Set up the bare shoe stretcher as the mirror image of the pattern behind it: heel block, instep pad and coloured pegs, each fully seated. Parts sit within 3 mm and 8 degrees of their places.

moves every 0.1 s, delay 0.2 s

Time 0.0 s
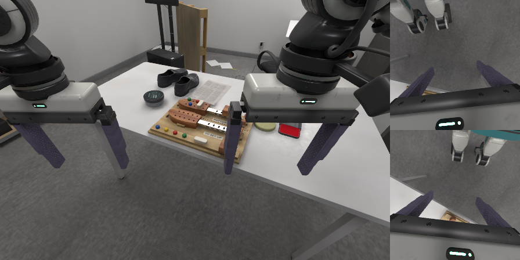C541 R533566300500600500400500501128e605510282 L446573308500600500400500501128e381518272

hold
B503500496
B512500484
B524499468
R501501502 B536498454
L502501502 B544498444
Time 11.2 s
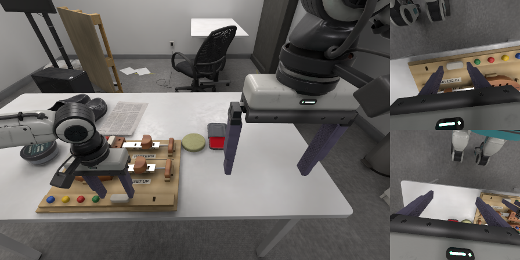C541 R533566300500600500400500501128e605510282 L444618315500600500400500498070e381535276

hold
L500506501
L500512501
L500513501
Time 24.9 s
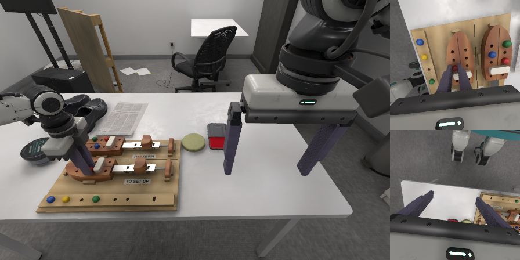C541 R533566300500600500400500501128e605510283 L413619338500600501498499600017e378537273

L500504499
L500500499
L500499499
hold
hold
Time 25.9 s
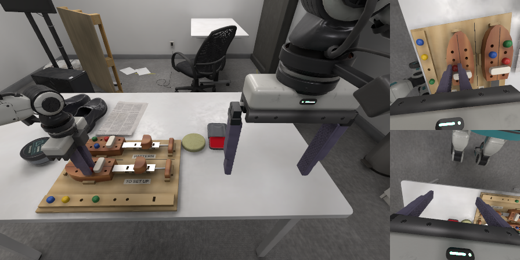C541 R533566300500600500400500501128e605510282 L413619337500600500498500600017e378537272

hold
hold
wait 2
L500493500
L501486498
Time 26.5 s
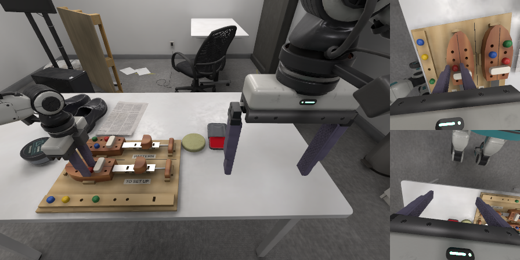C541 R533566300500600500400500501128e605510282 L413619337500600500498500600029e378537273

L506483489
L512484478e492491488
L518491467e490494485
L522501460e488499482
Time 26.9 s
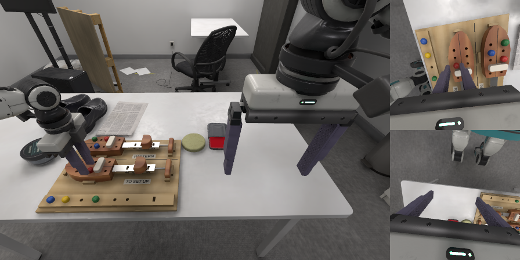C541 R533566300500600500400500501128e605510282 L414614335500600500498500600029e377535271

L520509463
L516515470
L510517482
L504515493
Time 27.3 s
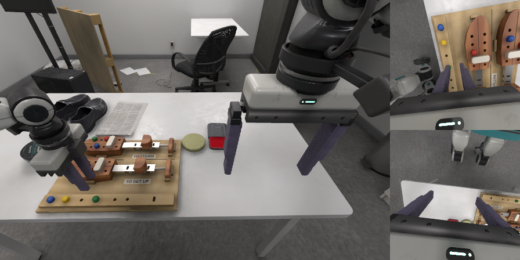C541 R533566300500600500400500501128e605510282 L422614320499600500498500600029e373534265

L501509498
hold
hold
L500506501
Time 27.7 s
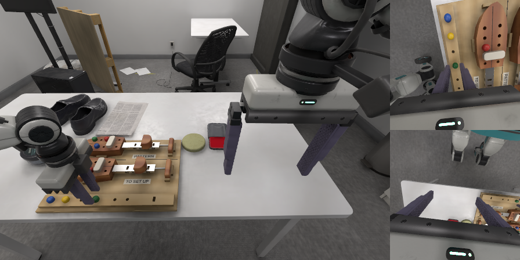C541 R533566300500600500400500501128e605510282 L425620315499600500498500600029e373536264

L501512501
L501512501
L500509501
hold
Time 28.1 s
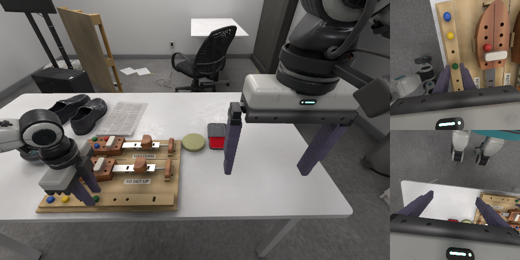C541 R533566300500600500400500501128e605510282 L425622315500600499498501600029e373537265

hold
L500500500
hold
L500500500501500500471
hold
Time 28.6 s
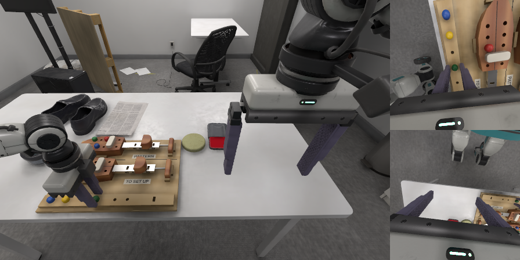C541 R533566300500600500400500501128e605510282 L425625315500600500498500600029e373538265

hold
hold
hold
hold
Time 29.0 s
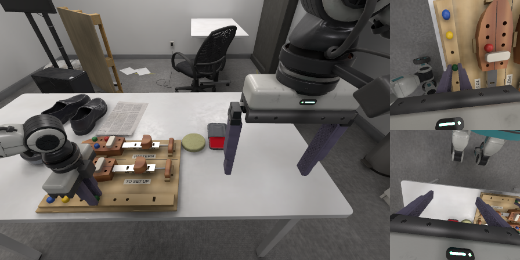C541 R533566300500600500400500501128e605510282 L425625315500600500498500600017e373538265

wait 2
L500494500
L499486500
L497476502
L493470506
L482474517499500500500e500489499
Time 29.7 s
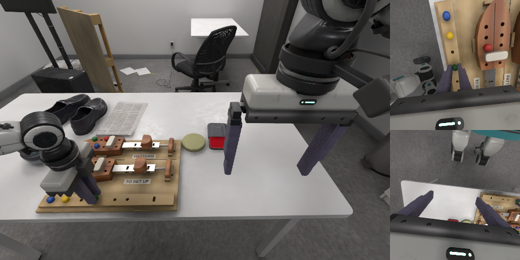C541 R533566300500600500400500501128e605510282 L425623315500600501498499600017e373537264

L470482528
L464491534
L462498535
L467504531
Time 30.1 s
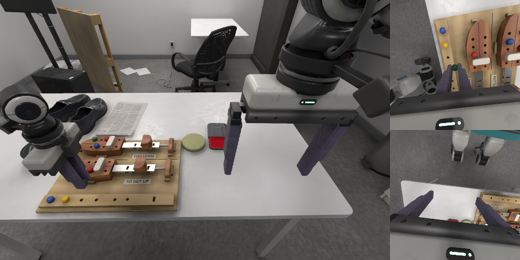C541 R533566300500600500400500501128e605510282 L417611322500600500498500600017e372533263

L474509525
L485512514
L494513505
L499508501
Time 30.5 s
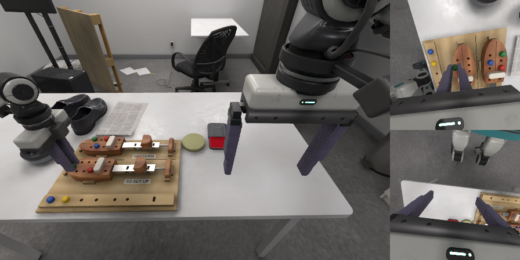C541 R533566300500600500400500501128e605510282 L403612336500600499498501600017e375534267

L500503500
hold
hold
hold
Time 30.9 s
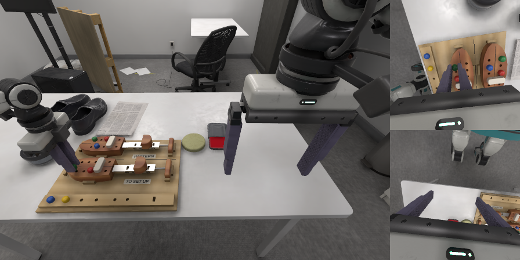C541 R533566300500600500400500501128e605510282 L401615337500600500498500600017e375536268

L500502500
L500505500
L500506500
L500506500
hold
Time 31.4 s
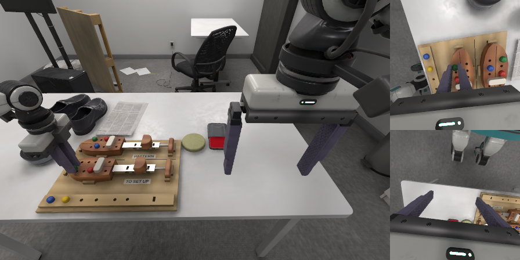C541 R533566300500600500400500501128e605510282 L401616337500600500498500600017e375536268

hold
hold
L500506500
L500510499
L500512499
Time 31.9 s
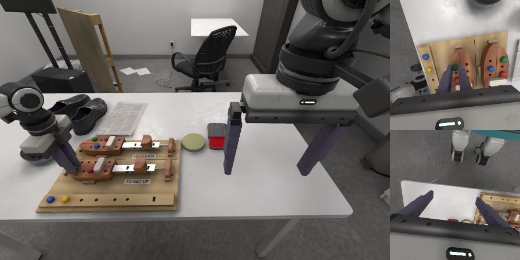C541 R533566300500600500400500501128e605510282 L401617337500600500498500600017e375537268

L500512499
hold
L500508499
L500504499
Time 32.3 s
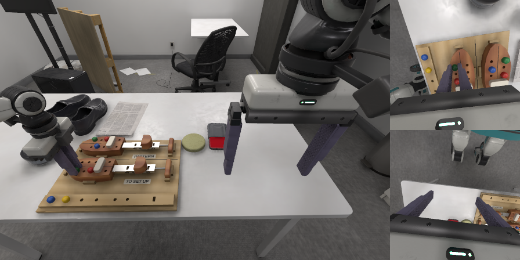C541 R533566300500600500400500501128e605511283 L401619337500600500498500600017e375537269

Re499500500 L500500499e500496500
L500499499
hold
hold
L500499500500500500512
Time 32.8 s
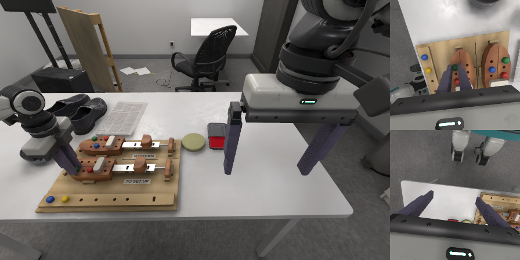C541 R533566300500600500400500501128e605510282 L401619337500600500498500600017e375536268

hold
hold
hold
L500499500
hold
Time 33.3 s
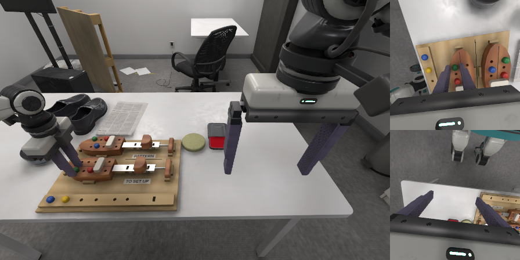C541 R533566300500600500400500501128e605510282 L401619337500600500498500600029e375536268

hold
hold
L500494500
L499487498
L495484489
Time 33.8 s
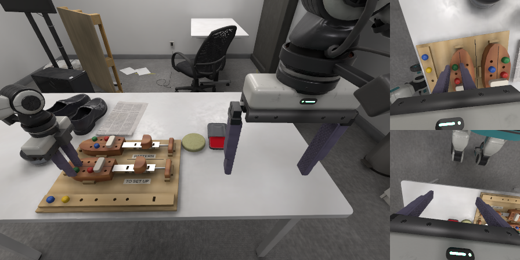C541 R533566300500600500400500501128e605510282 L401618337500600500498500600029e375536268

L491485478
L485491467
L482500460
L484510462
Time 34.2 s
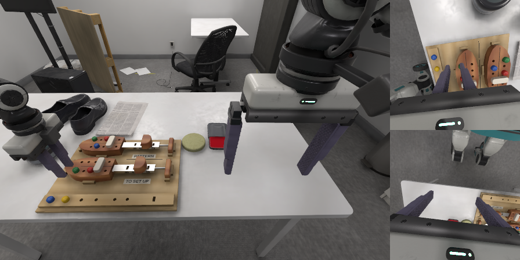C541 R533566300500600500400500501128e605510282 L399612332500600501498499600029e372534262

L488516470
L492517482
L497514493
L499508498
